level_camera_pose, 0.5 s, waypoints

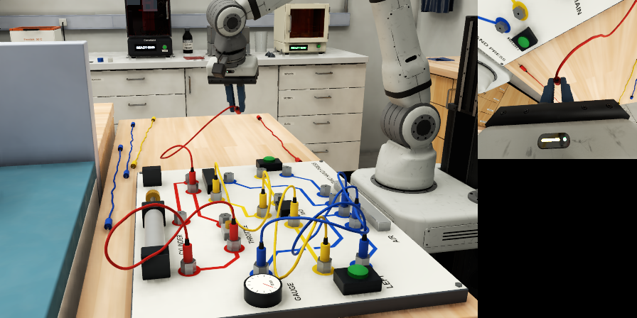R -5 238 1139, 10 93 35, -98 3 20, 12. Base. Camera 402, 0 31 95, 100 0 0
R499560535510593535402503520012 B500500500

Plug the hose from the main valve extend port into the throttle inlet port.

R496536491503600494401504515000
